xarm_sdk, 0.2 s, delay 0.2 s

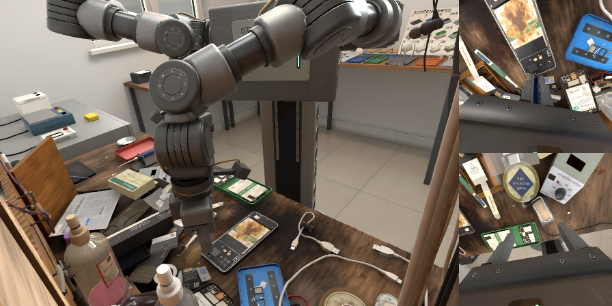R 371 -140 92, 0 0 -100, -41 -91 0, 88. L 601 -8 44, 0 0 -100, 87 49 0, 8. Base. Camera 912 215 425, -80 -39 -47, -38 92 -11
right.set_servo_cartesian([370.6, -139.8, 92.3, -179.9, 0.0, -24.0])
right.set_gripper_position(681)
left.set_servo_cartesian([600.9, -8.2, 44.2, -179.9, -0.2, 119.5])
left.set_gripper_position(64)
base.move(0.0, 0.0, 0.0)

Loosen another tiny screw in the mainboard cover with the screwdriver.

right.set_servo_cartesian([370.5, -139.8, 91.9, -179.9, 0.0, -24.0])
left.set_servo_cartesian([599.9, -8.4, 44.1, -179.8, -0.1, 65.7])
left.set_gripper_position(2)
